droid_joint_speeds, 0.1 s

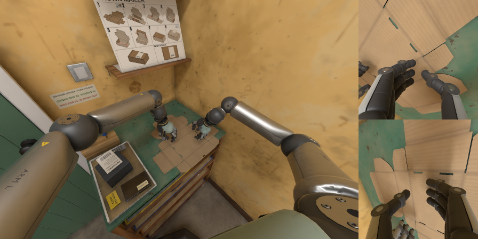R joints 49 53 -46 99 -73 -27 -87, 621 -279 894, 43 19 -88, -80 -36 -47, 34, tips 0 -27 145, 23 25 147, 0 25 146, -23 25 147. L joints 89 -4 -98 54 -70 7 40, 619 -103 895, 6 -21 -98, 33 93 -18, 12, tips 0 16 145, 23 -14 147, 0 -14 146, -23 -16 147. Torso joints 733. Base. Head -16 41. Camera 137 -26 1468, 72 -21 -66, -28 -96 0

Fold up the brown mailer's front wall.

[-0.26, 0.30, 0.06, 0.55, 0.06, 0.00, 0.26, 0.73, 0.000, 0.000, 0.000, 0.000, 0.000, 0.000, 0.000, 0.000, 0.000, 0.000, 0.000, 0.000, -0.24, 0.30, 0.37, 0.37, 0.16, -0.18, 0.61, 0.89, 0.000, 0.000, 0.000, 0.000, 0.000, 0.000, 0.000, 0.000, 0.000, 0.000, 0.000, 0.000, 0.000, 0.000, 0.000, 0.00, 0.00, 0.00]
